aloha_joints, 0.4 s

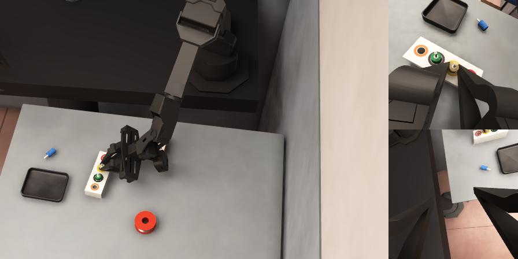R joints 45 3 103 37 55 120, 301 -88 1018, -8 62 -78, 100 0 -10, 66. L joints 20 24 104 58 48 75, 460 189 876, 5 -69 -72, -100 -8 1, 14. Camera 1324 380 2351, -56 2 -83, -5 100 6
[0.346, 0.427, 1.811, 1.018, 0.839, 1.313, 0.21, 0.785, 0.046, 1.793, 0.642, 0.958, 2.101, 1.00]

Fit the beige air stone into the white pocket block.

[0.347, 0.427, 1.812, 1.019, 0.839, 1.319, 0.44, 0.785, 0.046, 1.793, 0.642, 0.958, 2.101, 1.00]
